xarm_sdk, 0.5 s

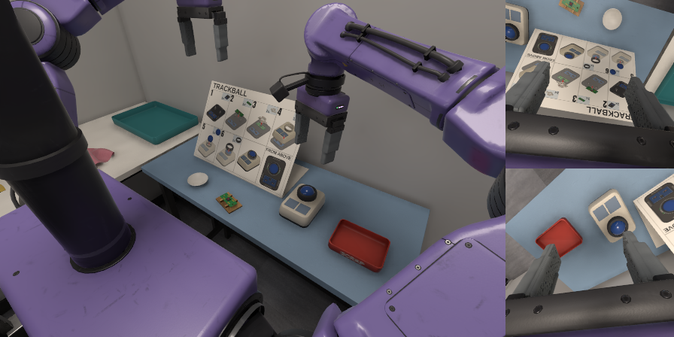R 443 -98 1070, -1 0 -100, 47 88 -1, 78. L 467 212 1222, 0 0 -100, 0 100 0, 94. Base. Camera 15 -242 1348, 65 46 -61, 57 -82 -2
right.set_servo_cartesian([442.9, -98.4, 1070.5, -179.6, -0.3, 152.2])
right.set_gripper_position(707)
left.set_servo_cartesian([466.6, 212.3, 1221.8, 180.0, 0.1, -179.9])
left.set_gripper_position(850)
base.move(0.0, 0.0, 0.0)

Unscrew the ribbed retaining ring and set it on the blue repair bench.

right.set_servo_cartesian([520.7, -74.3, 959.2, -180.2, 0.2, 123.8])
right.set_gripper_position(680)
left.set_servo_cartesian([466.7, 212.3, 1221.9, 180.0, 0.1, -179.9])
base.move(0.1, 0.0, 0.0)
